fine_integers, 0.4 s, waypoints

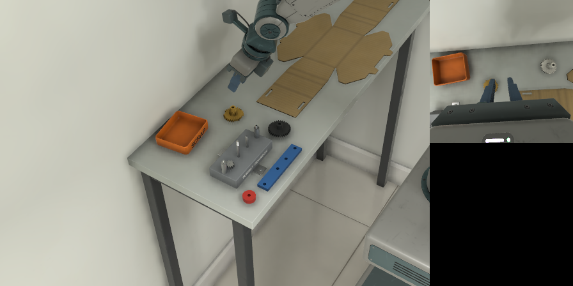R 578 78 73, 42 3 -91, 5 -100 -1, 27. Camera -96 917 961, 48 -52 -71, -79 -61 -8
57767,7777,7306,-30451,-656,-6785,2670

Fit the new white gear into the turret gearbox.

60908,-1500,7546,-30628,9299,-6819,2670
